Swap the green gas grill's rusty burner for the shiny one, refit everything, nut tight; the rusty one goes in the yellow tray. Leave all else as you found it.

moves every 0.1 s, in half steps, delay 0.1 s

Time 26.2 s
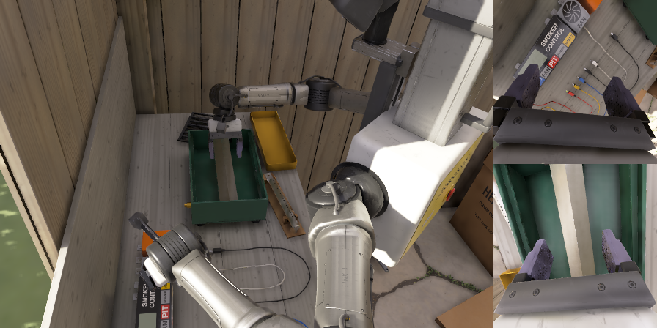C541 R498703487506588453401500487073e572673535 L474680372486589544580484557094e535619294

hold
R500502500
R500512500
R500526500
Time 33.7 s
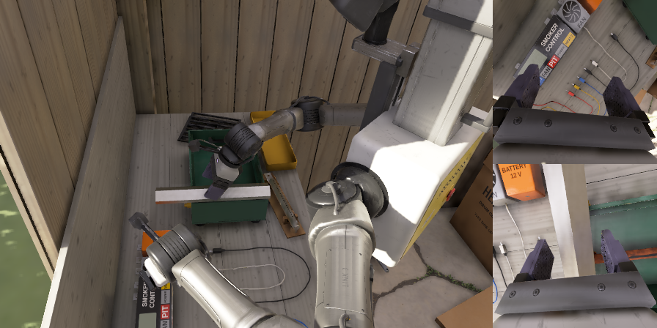C541 R488701456454589493484499599068e562678520 L474680372486589544580484557094e535619294

R508486568508472486492
R509504576510470486500
R507512576510470486496
R509518574508470484500
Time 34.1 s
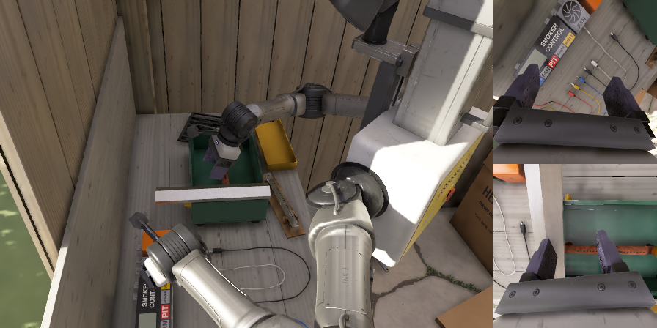C541 R490699471465593491465495593056e566672529 L474680372486589544580484557094e535619294

R509520576508468486496
R509520578510468486500
R509520578510470486496
R509520576510470486500
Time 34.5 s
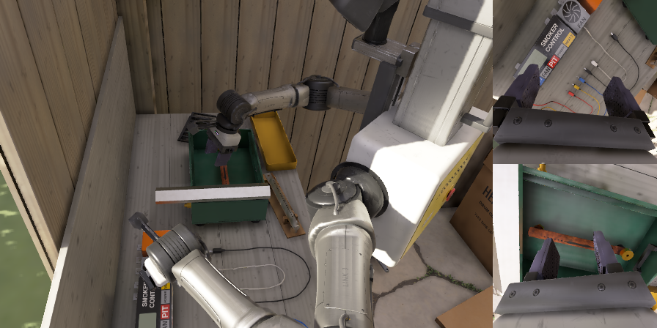C541 R491703488477597491443495582048e571669535 L474680372486589544580484557094e535619294

R509522576510468486496
R509520576510468484500
R509520578510470486496
R507518576510470486500
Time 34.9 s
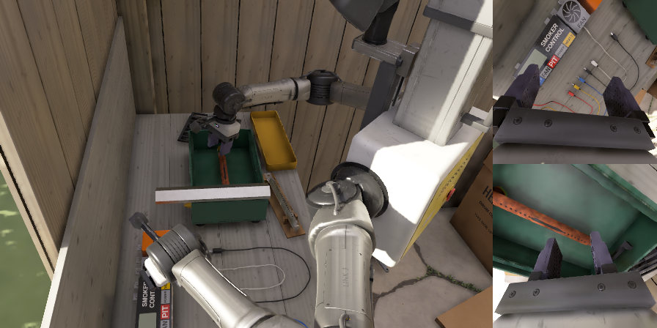C541 R493707505490599494425497566040e573666538 L474680372486589544580484557094e535619294

R506518570510472486500
R506514552508478490500
R504508534504486494500
R502502516502494498500
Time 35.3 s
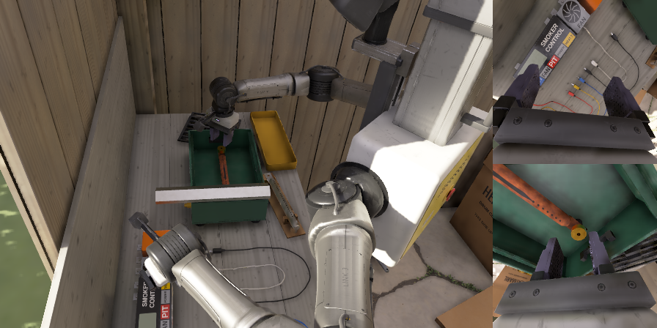C541 R494711518499600499414500551040e574664539 L474680372486589544580484557094e535619294

hold
hold
hold
hold
R500518500
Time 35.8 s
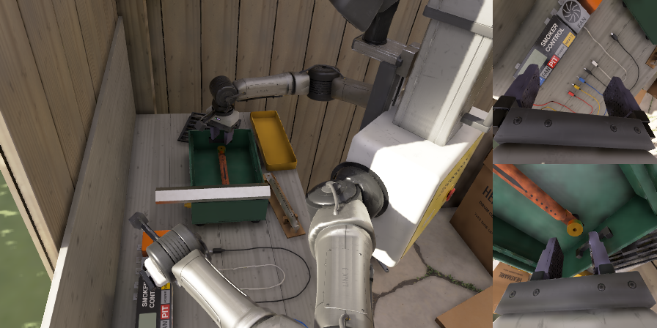C541 R494711519500600500413500550040e574664539 L474680372486589544580484557094e535619294

R500534500
R500542500
R500540500
R500534500
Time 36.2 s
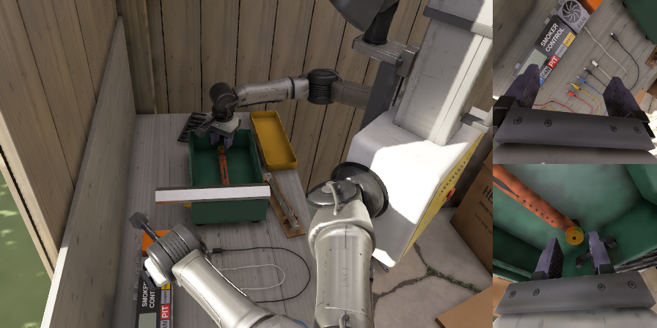C541 R494719519500600500413500550040e574668538 L474680372486589544580484557094e535619294

R500526500
R500514500
hold
R500500500
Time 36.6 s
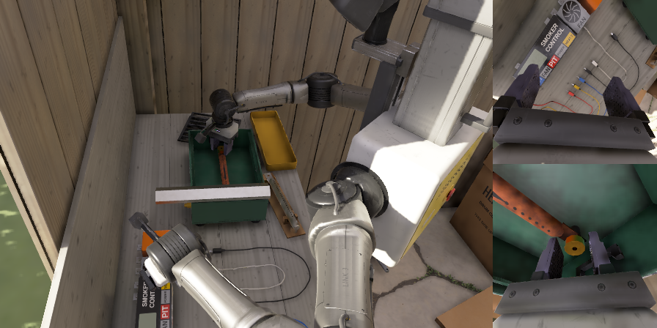C541 R494722519500600500413500550040e574670537 L474680372486589544580484557094e535619294

R500500500502500500461
hold
hold
hold
hold
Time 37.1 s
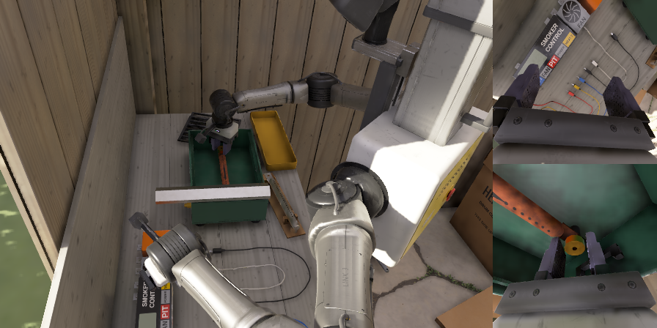C541 R494722519500600501413500550028e574670537 L474680372486589544580484557094e535619294

hold
hold
hold
R498500500500464500500
R498500500498428500500
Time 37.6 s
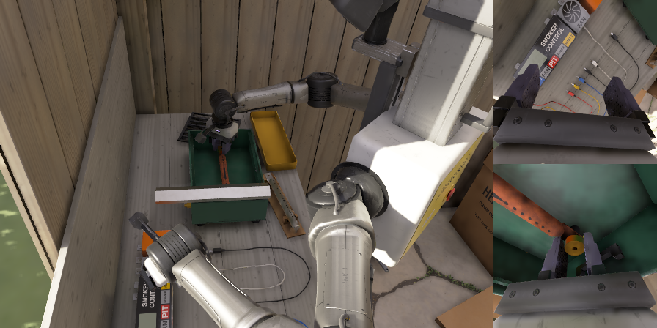C541 R494722519500600501409500541027e574669537 L474680372486589544580484557094e535619294

R500500500500414500500
R500500500500414500500
R500500500500414500500e498498500
R500500500500414500500
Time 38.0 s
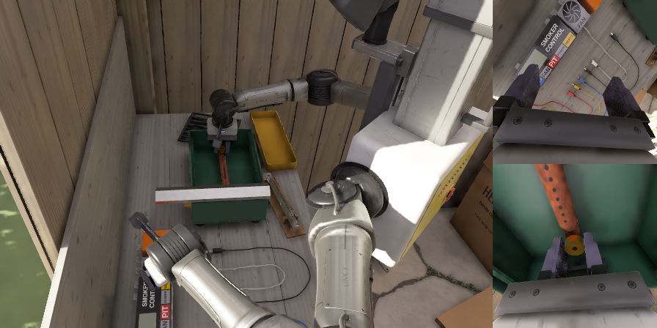C541 R494722519500600500403500478027e574668538 L474680372486589544580484557094e535619294

R500500500500414500500
R500500500500420500510
R500500500500450500508
hold
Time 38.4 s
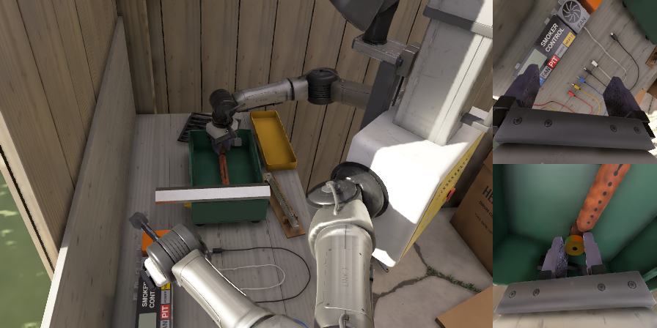C541 R494722519500600500428500431031e573666538 L474680372486589544580484557094e535619294

hold
R500500500500506500500
R500500500500536500500
R500500500500568500500
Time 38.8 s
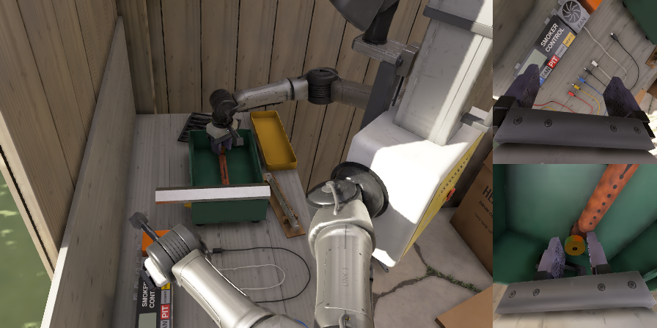C541 R494722519500600500421500438035e574667538 L474680372486589544580484557094e535619294

R500500500500584500500
R500500500500586500500
R500500498500586500500
R500500500500586500500
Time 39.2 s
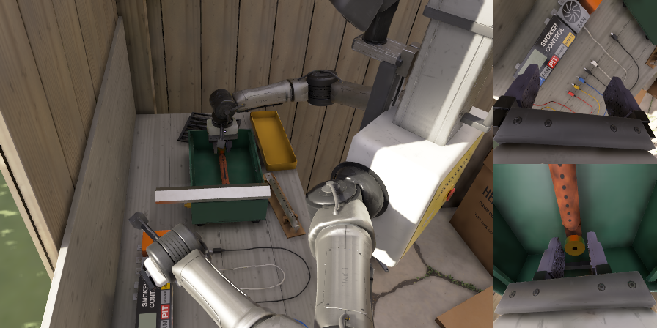C541 R494722519500600500400500498035e574668538 L474680372486589544580484557094e535619294

R500500500500584500500
R500500500500578500500
R500500500500550500500
R500502500500518500500
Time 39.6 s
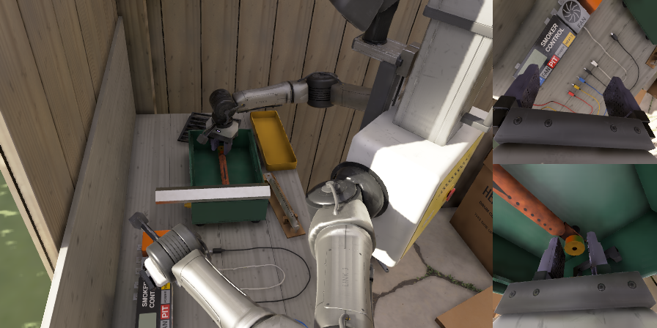C541 R494722519500600500413500548035e574670537 L474680372486589544580484557094e535619294

hold
R500500500500500500465
hold
hold
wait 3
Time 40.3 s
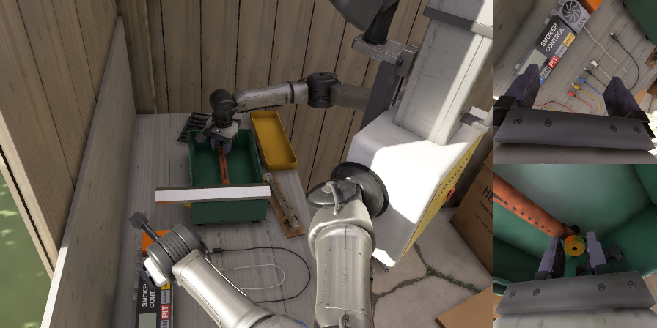C541 R494722519500600500413500550027e574670537 L474680372486589544580484557094e535619294

hold
hold
R500500500500494500500
R498500500500464500500
R498500500500432500500
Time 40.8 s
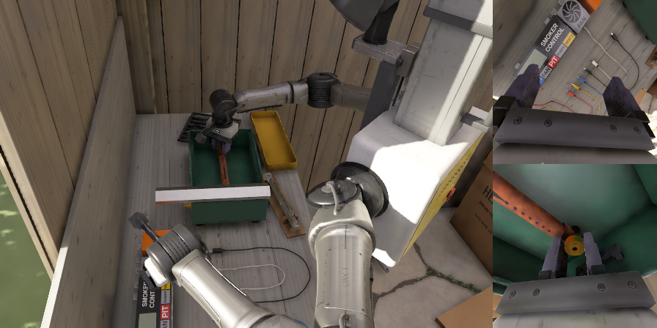C541 R494722519500600500411500545027e574669537 L474680372486589544580484557094e535619294

R500500500500416500500
R500500500500414500500
R500500500500414500500
R500500500500414500500
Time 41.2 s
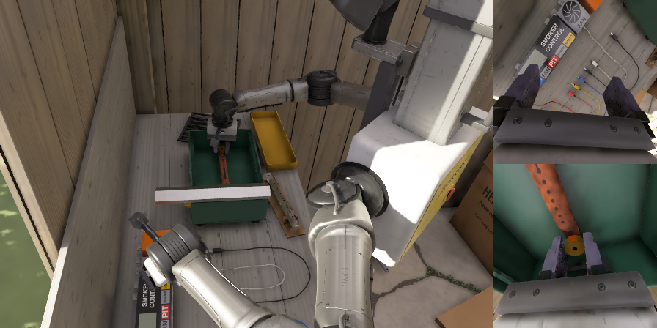C541 R494722519500600500401500485027e573667538 L474680372486589544580484557094e535619294

R500500500500414500500
R500500500500420500500
R500500500500450500500
hold
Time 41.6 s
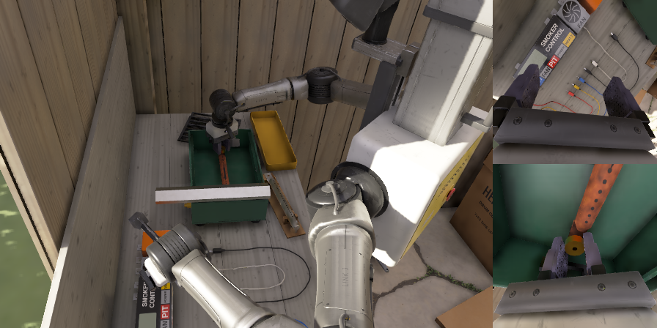C541 R494722519500600500426500432027e573666538 L474680372486589544580484557094e535619294

hold
hold
R500500500500500500510
R500500500500500500508
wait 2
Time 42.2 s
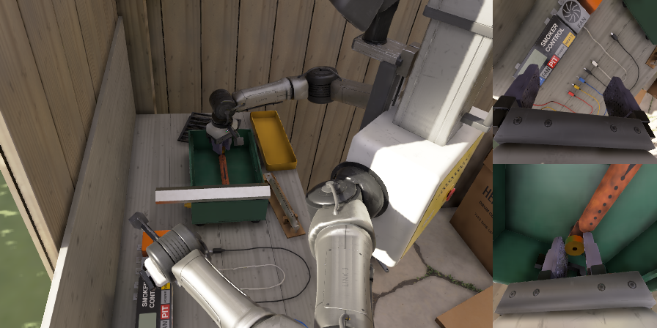C541 R494722519500600500429500430027e573665538 L474680372486589544580484557094e535619294

hold
hold
R500498500
R500492500
R500490500500524500500e502506500
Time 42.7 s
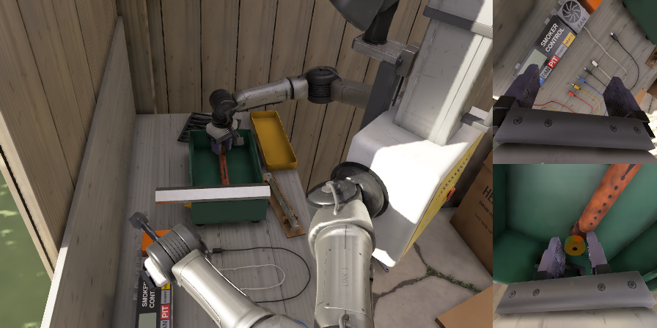C541 R494722519500600500429500430035e573665538 L474680372486589544580484557094e535619294

R500496500500568500500
R500500500500598500500
R500500500500608500500
R500500500500608500500
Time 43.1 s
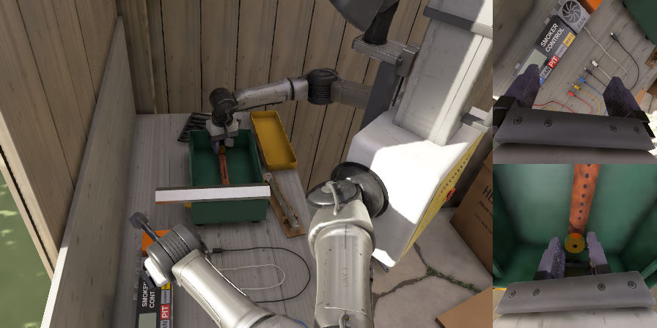C541 R494721519500600500403500476035e574667538 L474680372486589544580484557094e535619294

R500500500500608500500
R500500498500610500500
R500500500500610500500
R500502500500608500500
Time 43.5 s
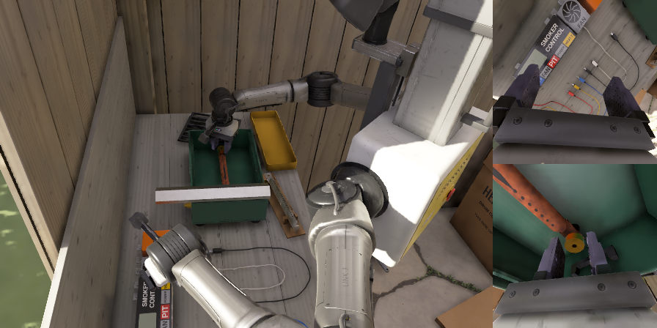C541 R494721519500600500416500555035e574670537 L474680372486589544580484557094e535619294

R500500500500608500500
R500500500500608500500
R500500500502608500500
R500502498502610500500e502522492
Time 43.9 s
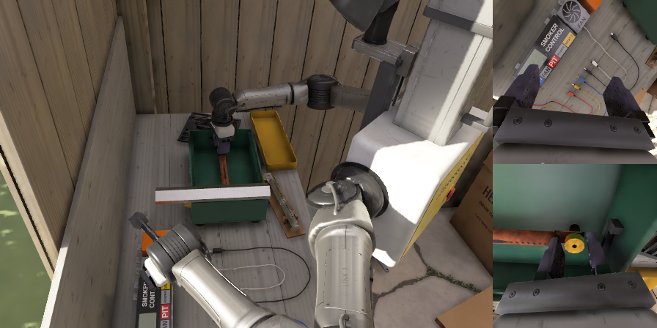C541 R494721519500600500482500598035e574672536 L474680372486589544580484557094e535619294

R500500498500610500500
R500500500500608500500
R500500502500608500500
R500500502500608500500
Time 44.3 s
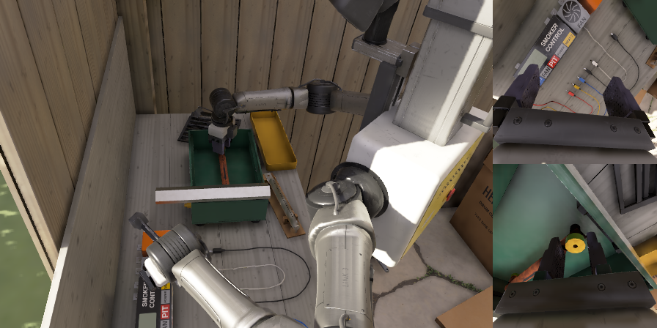C541 R494721519500600500560500580035e574677535 L474680372486589544580484557094e535619294

R500502500500608500500
R500500498500610500500
R500500500500610500500
R500500500502608500500
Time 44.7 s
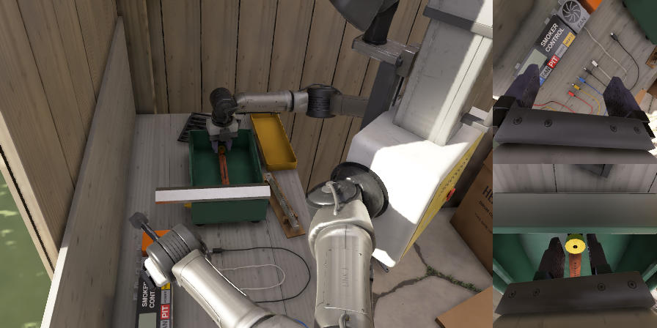C541 R494721519500600499599500511035e575681533 L474680372486589544580484557094e535619294

R500500500500608500500e500526484
R500500498500608500500
R500502500500610500500
R500502500500584500500
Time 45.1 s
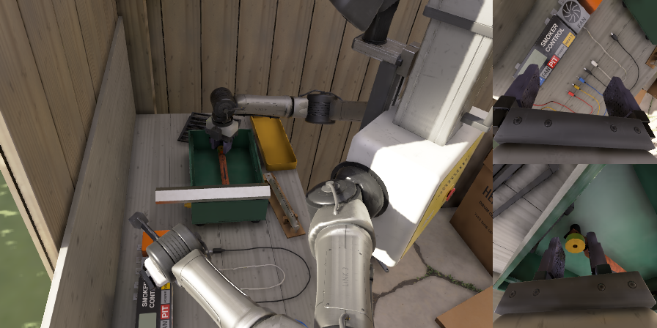C541 R494721519500600500576500435035e575686530 L474680372486589544580484557094e535619294

R500500500500540500500
R500500500500510500500
hold
R500500500500500500466
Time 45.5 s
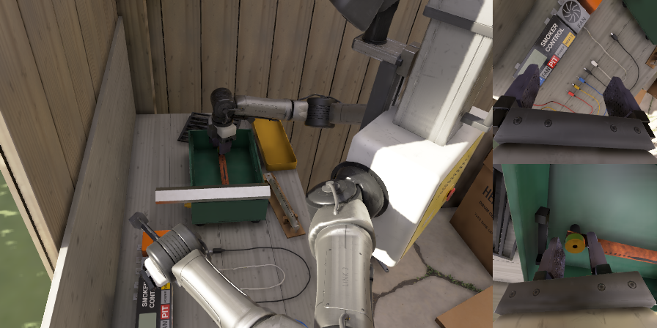C541 R494721519500600500554500416035e575687529 L474680372486589544580484557094e535619294

hold
hold
hold
hold
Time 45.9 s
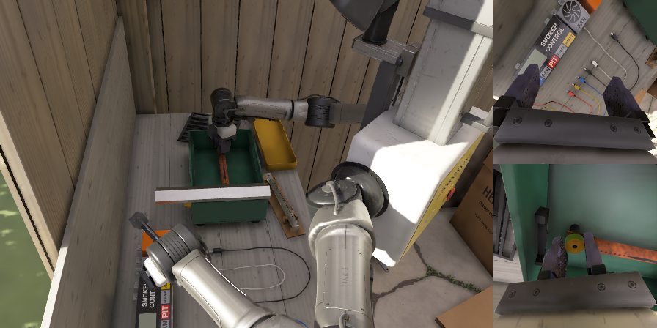C541 R494721519500600500554500416027e575687529 L474680372486589544580484557094e535619294

hold
R500500500500474500500
R500500500500430500500
R500500500500400500500
R500500500500392500500
